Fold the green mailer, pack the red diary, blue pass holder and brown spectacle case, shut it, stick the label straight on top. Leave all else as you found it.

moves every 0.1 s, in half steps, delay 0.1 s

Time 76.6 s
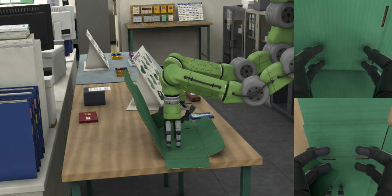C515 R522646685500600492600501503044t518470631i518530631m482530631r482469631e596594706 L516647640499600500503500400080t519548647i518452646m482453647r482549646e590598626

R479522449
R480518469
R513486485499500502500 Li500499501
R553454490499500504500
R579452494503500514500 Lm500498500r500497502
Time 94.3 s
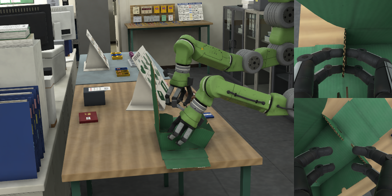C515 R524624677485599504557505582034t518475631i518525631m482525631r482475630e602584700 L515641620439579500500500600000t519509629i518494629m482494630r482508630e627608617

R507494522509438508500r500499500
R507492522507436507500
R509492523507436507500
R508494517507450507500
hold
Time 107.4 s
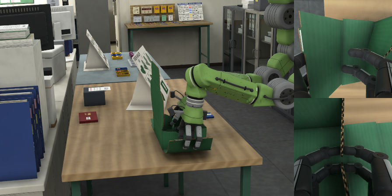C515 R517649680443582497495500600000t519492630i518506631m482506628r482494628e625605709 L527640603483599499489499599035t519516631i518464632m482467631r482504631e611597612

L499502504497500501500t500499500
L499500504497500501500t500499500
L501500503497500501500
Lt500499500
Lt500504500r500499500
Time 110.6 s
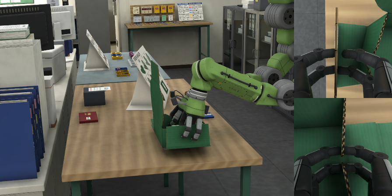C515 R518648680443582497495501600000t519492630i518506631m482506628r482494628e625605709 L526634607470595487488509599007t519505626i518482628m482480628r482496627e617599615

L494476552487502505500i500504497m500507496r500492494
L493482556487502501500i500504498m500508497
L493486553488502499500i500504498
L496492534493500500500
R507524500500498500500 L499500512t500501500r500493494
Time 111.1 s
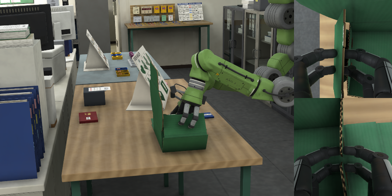C515 R518649680443582497495500600000t519492630i518506631m482506628r482494628e625605709 L525628620466591477489521597007t519506626i518482627m482479627r482495627e617598621

L501506491504500498500t500505502i500501500m500505499r500501498
L501508481508500498500t500511503i500497502m500501501r500516502
L501508477510500500500t500515505i500495504m500498503r500526504
L501508477510500500500t500513504r500526504
L503506478507500500500m500497503r500517502
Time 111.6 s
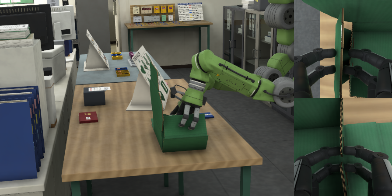C515 R518649680443582497495500600000t519492630i518506631m482506628r482494628e625605709 L525629617467592481488516598023t519518630i518480629m482478629r482512630e617598620

L503504475507500500500t500503500r500507500
L503502471511500498500i500499500
L505498465515500496500
L506490456517500492500m500501500
L507480451520500489500m500501499
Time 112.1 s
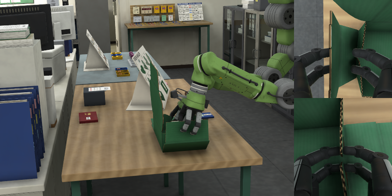C515 R518649680443582497495500600000t519492630i518506631m482506628r482494628e625605709 L526629609469595491489506599030t519523631i518477631m482476631r482523630e617598616

L506460448513500487500
L506444446508500488500t500497500i500503500m500503499r500497500
L507462437513500495500t500498499i500503499m500503499r500497499
L507492427522498500500t500495498i500507497m500507497r500493497
L505516421528498505500t500501500i500501500m500501500r500499500
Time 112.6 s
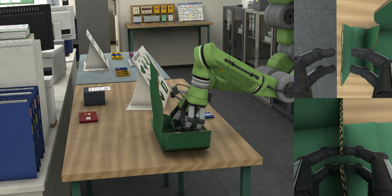C515 R518649680443582497495500600000t519492630i518506631m482506628r482494628e625605709 L528620594476597505489492599026t519521630i518479630m482479630r482521630e612591609

L507534422532500507500t500497499i500505498m500505498r500495498
L506560439529500508500t500500501i500498502m500498502r500502502
L505576457523498506500t500498500i500503500m500503500r500497500
L502554480t500501501i500498502m500497502r500503502
Li500498501m500498501
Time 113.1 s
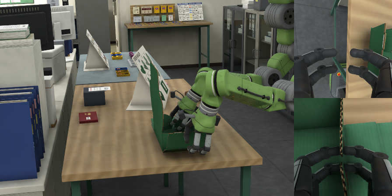C515 R518649680443582497495500600000t519492630i518506631m482506628r482494628e625605709 L530634578471591528489467594021t519519630i518482630m482482630r482518630e612595597

L501500503499500502500
hold
hold
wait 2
L501498503
L502498504
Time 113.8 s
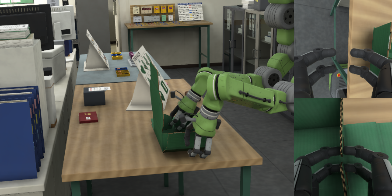C515 R518649680443582497495500600000t519492630i518506631m482506628r482494628e625605709 L530634578470591528489467594024t519520630i518480631m482480631r482520631e613596597

hold
hold
hold
L501532506503500499500
L503562514507500500500t500501500i500499500m500499500r500501500
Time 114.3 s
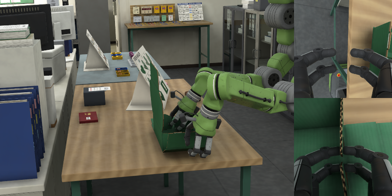C515 R518649680443582497495500600000t519492630i518506631m482506628r482494628e625605709 L530634578470591528489467594024t519520630i518480631m482480631r482520631e613596597

L500558524507500500500
L497536532506500502500
Re508504503 L497518539e508524513
L498506542504500501500t500502500i500498500m500497500r500502500
L495492543506500502500t500505500i500495500m500495500r500505500
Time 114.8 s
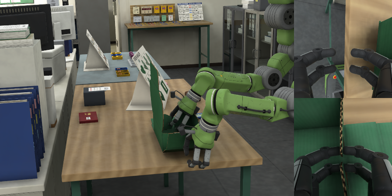C515 R518649680443582497495500600000t519492630i518506631m482506628r482494628e625605709 L529646586470590533489462592026t519521630i518479631m482479631r482521631e615602600

L494482540506500502500t500502500i500498500m500498500r500503500
L497474537t500506501i500493500m500494500r500508500
L497470532t500501500i500498500m500499500r500503500
L496468531498500499500t500507500i500493500m500493500r500509500
L496468534496500499500t500505500r500508499
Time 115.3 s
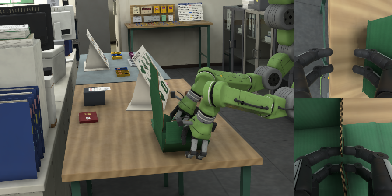C515 R518649680443582497495500600000t519492630i518506631m482506628r482494628e625605709 L528640596469588536489460591037t519526631i518473631m482474631r482527631e616603603

L497472537496500499500r500509499
L497478539
L496486541498500499500r500504500
L495492543
L497496544r500501501
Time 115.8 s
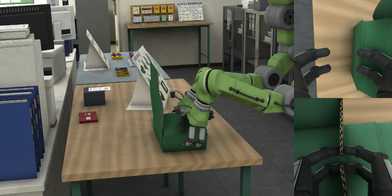C515 R518649680443582497495500600000t519492630i518506631m482506628r482494628e625605709 L527634606470589533489462592047t519532631i518469631m482469631r482535630e616602606

L497500547r500500501
L497502547r500499501
L497502547r500499501
L499504548r500501502
L498506549r500505504
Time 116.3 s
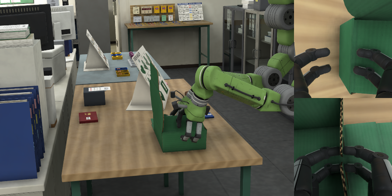C515 R518649680443582497495500600000t519492630i518506631m482506628r482494628e625605709 L526633616470589533489462592047t519531631i518469631m482469631r482528628e616602610

L497512544494500498500r500508506
L495516535486500500500r500508506
L496522519477500499500r500506504
L499528509470500498500r500504502
L496530502466498503500r500501501
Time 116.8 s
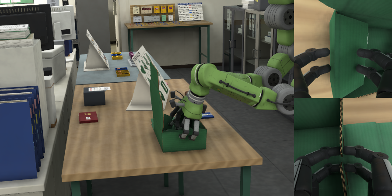C515 R518649680443582497495500600000t519492630i518506631m482506628r482494628e625605709 L525637626472593522489474596047t519532631i518469631m482469631r482535633e616603614

L494532501467498509500r500499500
L491532499469498517500
L491530499474498521500r500497499
L494520498484500516500r500496499
L497508498493500507500r500495499
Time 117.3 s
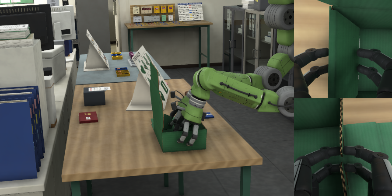C515 R518649680443582497495500600000t519492630i518506631m482506628r482494628e625605709 L523644625461592497488499599047t519531631i518469631m482469631r482536632e620607619

Lr500495499
Lr500495499
Lr500495498
Lr500495498
L499500497t500496500i500505500m500505500r500498500
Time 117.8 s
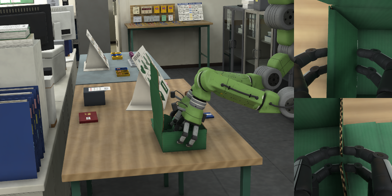C515 R518649680443582497495500600000t519492630i518506631m482506628r482494628e625605709 L523645625459591495488500599047t519532631i518469631m482469631r482533631e622607619

L499500494499500504500t500491500i500511500m500511500r500500501
L496500492500500507500t500490500i500512500m500512500
L496502492500500507500t500488500i500512500m500512500
L493502493499500509500t500496500i500501500m500501500
L493502493499500509500t500500497i500503497m500503497r500494498
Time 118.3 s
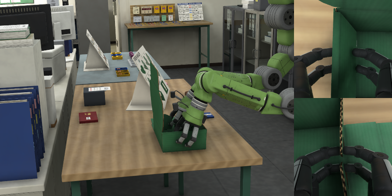C515 R518649680443582497495500600000t519492630i518506631m482506628r482494628e625605709 L522645624456590495488500599028t519523632i518479631m482478631r482533632e623608619

L495502494500500507500t500499496i500507495m500507495r500489496
L496502492500500507500t500496496i500511494m500511494r500485495
L494502491499500509500m500509496r500488496
L495500494499500509500t500494499i500509497m500509497r500488496
L494498491497500508500i500508497
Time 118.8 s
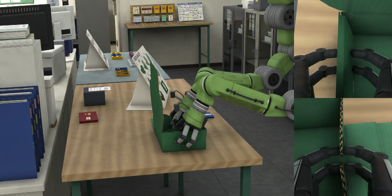C515 R518649680443582497495500600000t519492630i518506631m482506628r482494628e625605709 L520645622449586495488499599018t519520628i518485628m482485627r482525629e626610618

L494500491497500508500
L494502491498500506500
L495502489t500494497
hold
L495502489m500506498
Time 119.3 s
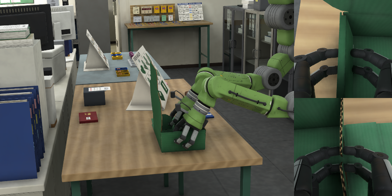C515 R518649679443582497496500600000t519492630i518506631m482506628r482493628e625605709 L520645621445583495489499599017t519520629i518487628m482487627r482526629e628611618

hold
hold
hold
hold
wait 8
Lt499489494i500512493m500511494r500483493
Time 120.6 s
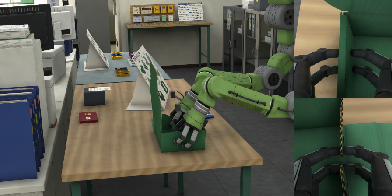C515 R518649679443582497496500600000t519492630i518506631m482506628r482493628e625605709 L520645621445583495489499599016t519520629i518488628m482487628r482526629e628611618

Lt499485492i500517489m500516491r500477490
Lt500485491m500517490r500477489
L496502492
Lt500488493m500514492r500486493e498510499
Lt500486494i500516491m500516493r500488497
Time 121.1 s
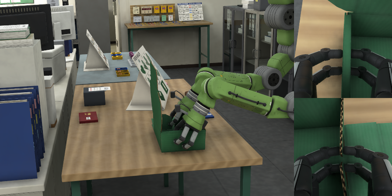C515 R518649679443582498496500600000t519492630i518506631m482506628r482494628e625605709 L519646620445583494489500599006t519515627i518493626m482492625r482514625e628611618

hold
hold
Lt500486491i500516488m500516490r500488494
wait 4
L497510501t499489492i500513491m500512492r500492497
L497520501t499491494i500510493m500510495r500495499
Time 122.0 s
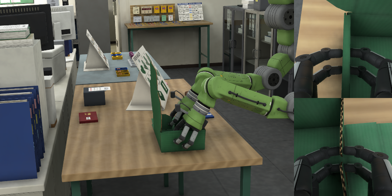C515 R518649679443582498496500600000t519492630i518506631m482506628r482494628e625605709 L519645620445583494490500599005t520514629i518493628m482493627r482514628e628612618

L497530501502498501500t499492495i500508495m500508496r500498500
L499540502t499493496i500506496m500506498r500499501
L500546500t499495499i500505498m500505498r500496498
L500548500t500496500i500504499r500497498
L502544501m500504499
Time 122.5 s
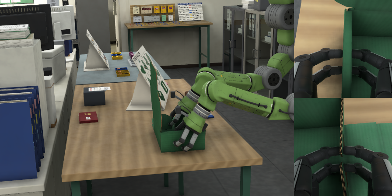C515 R518649679443582498496500600000t519492630i518506631m482506628r482494628e625605709 L519647620443582494489500599005t518514627i518493626m482493627r482515628e629612618

L502542501m500503499r500498499
Lt500497499i500503499r500499499
hold
hold
R503518502500496500500t500507495i500487491m500488493r500513493 L500528500m500503499
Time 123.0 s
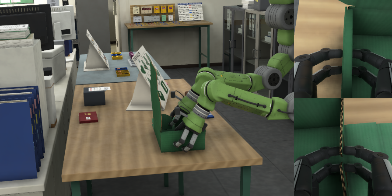C515 R518649679443582498496500600000t519492630i518506631m482506628r482494628e624605709 L519648620445583495489499599005t519514628i518493627m482492627r482515627e628612618

R502512501t500501500i500499500m500499500r500501500 L500520500t500497500r500499500
R499508502500494500500t500499500i500501500m500501500r500500501 L500518500
R497502501t500498500i500502500r500499500
R496496499499496502500t500497500i500502500m500501500r500498500
R491492499501496503500t500497500i500502500m500501500r500497500
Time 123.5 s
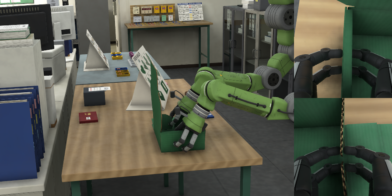C515 R518649680443582496494500600002t519490630i518508632m482509629r482492629e625605709 L519648620445583494489499599005t519514629i518493627m482492627r482515628e628612618

R488488499499496504500t500492500i500511499m500509500r500491500 L500518500
R488488499499496504500i500511499m500512501r500488501
R484490499499498512500t500494500m500509501r500491501
R477492499499500516500i500504500r500496501
R478498500499500516500m500501501
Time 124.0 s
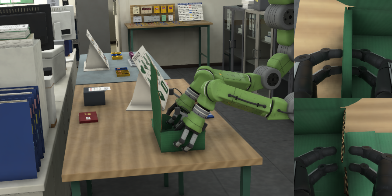C515 R514645679438578495491500600021t519482630i518519631m482519630r482481630e624605709 L519648620445583494489499599005t519514629i518493627m482492627r482515628e628612618

R481504499499500516500
R490516500
R496522499499500504500
R500528500
R500534500501500503500
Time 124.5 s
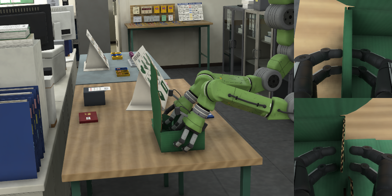C515 R510647679432573494491500600022t519481630i518519631m482519630r482481630e625607709 L519648620445583494489499599005t519514629i518493627m482492627r482515628e628612618

R500526500
Rr500499502 Lt500494499i500505499m500505499r500496499
Li500506499m500506499r500495499
Rm500500503r500499503
hold
Rr500498504 Li500506497m500506497
Rm500500504
Rr500498504
Rr500498504 Lt500495498i500505498m500505498r500497499
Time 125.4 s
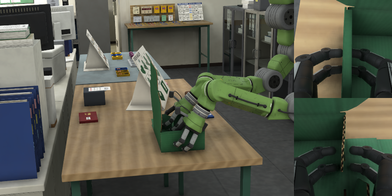C515 R510648679430571494491500600022t519481630i518519631m482519629r482482629e626607709 L519648620444583494489500599005t519514630i518493628m482493628r482514628e628612618

R499526502499500502500m500500504 L497514501t500498499i500502499m500502499r500499499
R497526501499500504500r500497504 L496508499t500501500i500499500m500499500r500501500
R496526499499500504500 L493504500499500502500t500502500
R496528499499498504500m500501504 L493498500t500502500i500498500m500498500r500502500
Rm500502504r500496505 L491494499499502502500t500502500i500497500m500497500r500502500
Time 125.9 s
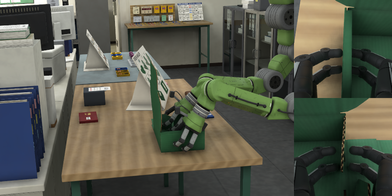C515 R510647679428569494491500600022t519481630i518519631m482518630r482482630e627608710 L519648620445583494489500599007t519516630i518492628m482492629r482515629e628612618

R499528502499500502500 L493488500t500506501i500492500m500492500r500506500
Rm500503504r500495505 L493478500t500506500i500489501m500489501r500509501
R499524502500500500500t500498500i500503500m500506504r500492505 L494466501t500504501i500490502
R499504502501500496500t500492500i500508500m500514504r500484504 L494442501t500500501m500494502r500503502
R499480502501500491500t500490501i500510500m500519504r500479504 L497422505501502498500t500493500i500502501m500502501r500498501
